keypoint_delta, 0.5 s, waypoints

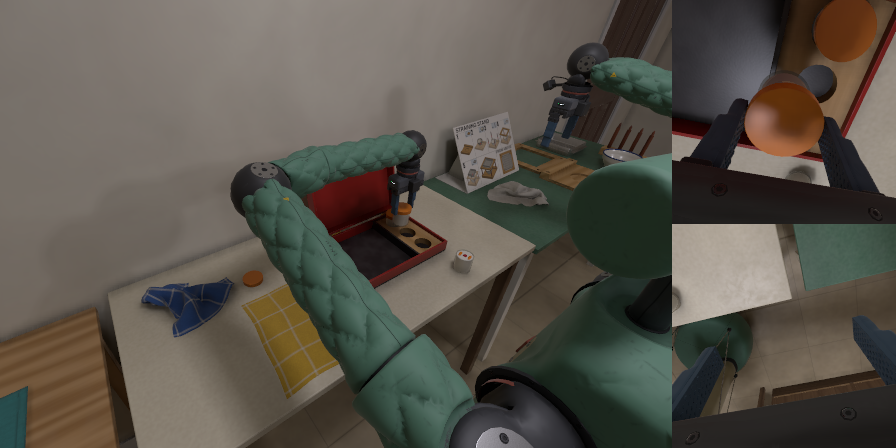R 660 365 959, 0 100 0, 82 0 57, 110. L 219 581 910, 1 100 -1, 82 0 58, 60. Base. Camera 1531, 0 58 81, 100 -1 0

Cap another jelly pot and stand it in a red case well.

R501501501 L536536526493500494509500505
